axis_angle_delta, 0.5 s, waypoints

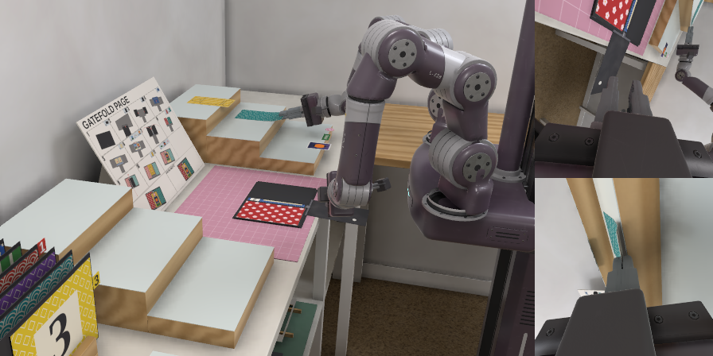R 559 -475 100, 96 -1 -29, -29 1 -96, 0. L 321 108 108, 26 -82 -52, 16 -49 86, 17. Base. Camera 189 1340 713, 21 -89 -41, -97 -23 2

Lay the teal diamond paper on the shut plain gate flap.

right position: 2.1 0.2 8.3; rotation: 0.83 -0.48 -0.28 0.3; gripper: 0.0
left position: 0.0 0.0 0.0
base: 0.0 0.0 0.0
